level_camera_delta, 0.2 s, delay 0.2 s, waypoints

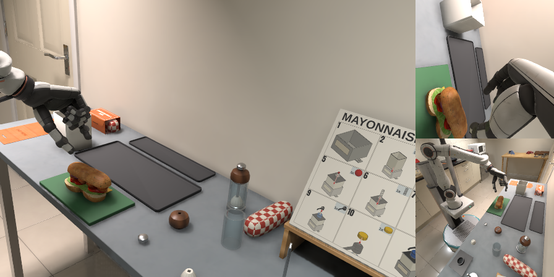R -333 463 979, 57 81 -11, 21 -2 98, 47, tips 21 19 177, 21 114 178, 9 62 105, -14 57 94, -30 55 85. Base. Camera 632, 3 40 92, 100 -8 0

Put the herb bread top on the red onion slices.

R482470511500500500501t502500500i500500500m500500500r500501498l501500499 B500500500
